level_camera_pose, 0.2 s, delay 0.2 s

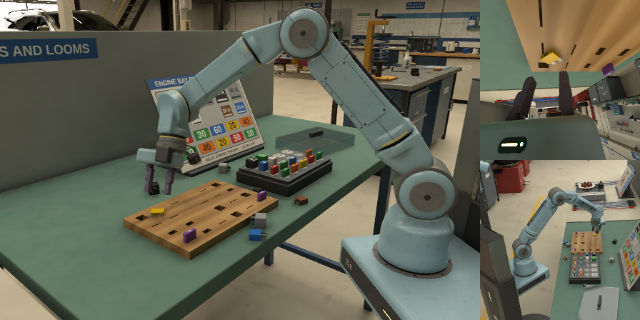R -170 350 809, -14 91 -39, 95 1 -32, 39. Base. Camera 429, 0 33 95, 100 0 0
R457588452486591461595501468039 B500500500

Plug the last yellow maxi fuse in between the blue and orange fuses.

R457588456504583444600501508039
